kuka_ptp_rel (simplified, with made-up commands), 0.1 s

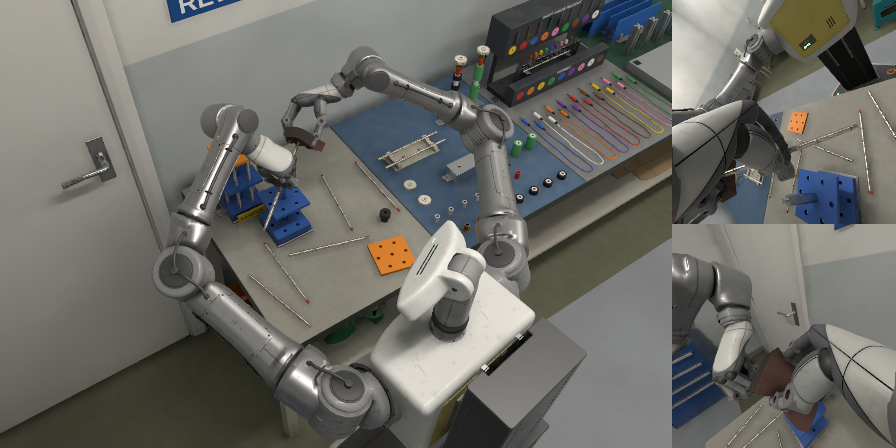R joints 78 63 -39 99 118 -64 42, 631 -112 339, -37 64 -67, 86 50 1, 36, tips 13 20 135, 25 73 136, 7 71 136, -11 74 132. L joints 95 36 -51 79 131 -95 -80, 598 -27 264, 14 -24 -96, 87 50 0, 0, tips 18 -42 121, 20 -59 122, 7 -49 68, -11 -47 60. Torso joints 569. Base. Camera -240 538 1362, 47 -42 -78, -65 -76 1

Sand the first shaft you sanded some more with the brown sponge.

R: PTP_REL {A1 -0.19, A2 -0.40, A3 0.94, A4 -2.30, A5 1.38, A6 -0.77, A7 -1.11}
R: GRIP(21.5)
L: PTP_REL {A1 0.11, A2 -0.05, A3 -0.02, A4 0.09, A5 0.00, A6 0.06, A7 0.16}
